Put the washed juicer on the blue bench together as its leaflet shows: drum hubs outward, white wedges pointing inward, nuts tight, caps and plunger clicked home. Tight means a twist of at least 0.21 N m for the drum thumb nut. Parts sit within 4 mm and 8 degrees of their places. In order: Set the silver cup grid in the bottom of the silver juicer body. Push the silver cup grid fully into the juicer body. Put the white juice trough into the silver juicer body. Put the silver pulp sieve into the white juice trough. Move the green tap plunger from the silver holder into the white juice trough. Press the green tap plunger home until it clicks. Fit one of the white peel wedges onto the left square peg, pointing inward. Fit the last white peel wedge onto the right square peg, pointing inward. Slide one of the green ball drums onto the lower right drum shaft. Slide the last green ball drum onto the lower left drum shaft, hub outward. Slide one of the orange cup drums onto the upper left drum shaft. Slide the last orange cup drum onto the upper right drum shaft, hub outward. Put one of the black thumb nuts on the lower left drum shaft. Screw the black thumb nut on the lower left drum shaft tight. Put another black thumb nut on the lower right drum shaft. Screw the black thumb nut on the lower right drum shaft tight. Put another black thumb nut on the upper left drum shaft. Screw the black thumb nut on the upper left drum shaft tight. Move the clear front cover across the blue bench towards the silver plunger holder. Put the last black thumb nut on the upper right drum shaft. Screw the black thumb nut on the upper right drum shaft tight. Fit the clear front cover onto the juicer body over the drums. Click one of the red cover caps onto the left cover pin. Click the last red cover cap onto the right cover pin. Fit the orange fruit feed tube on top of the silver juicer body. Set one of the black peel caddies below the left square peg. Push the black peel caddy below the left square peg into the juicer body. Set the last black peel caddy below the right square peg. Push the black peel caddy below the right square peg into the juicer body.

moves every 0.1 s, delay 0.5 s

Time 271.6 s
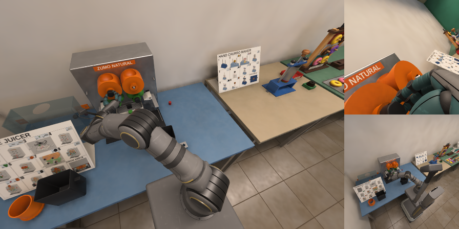C551 R425615373464500593593495536023t513519605i519555606m503555605e480577299

hold
R500500499497499507500
R500500499492499521500
R501500499487499534500
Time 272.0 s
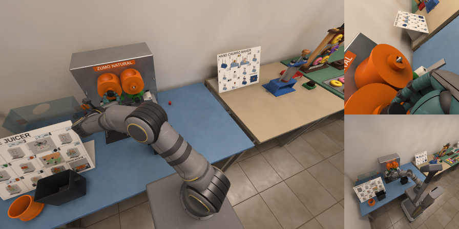C551 R425615372465500594587537533023t511518604i519554606m504555605e484572299

R501500499484500542500
R501500499486500537500t506521494i498484494
R501500499491500524500
hold
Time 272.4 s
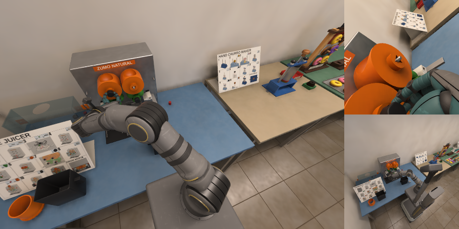C551 R425615372465500594586539532023t511519604i519554606m503555605e485572299

hold
hold
Rt508522493
R501500499499499501500
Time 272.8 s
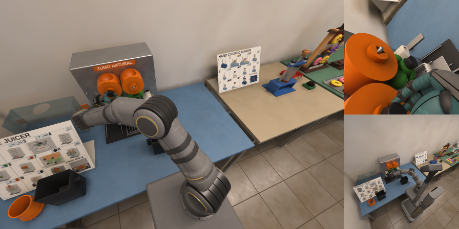C551 R425615372465500594563574524023t511519604i519554606m503555605e491567300

R501500499496499511500
R501500499492499523500
R501500499488499533500t509522494
R501500499487499535500
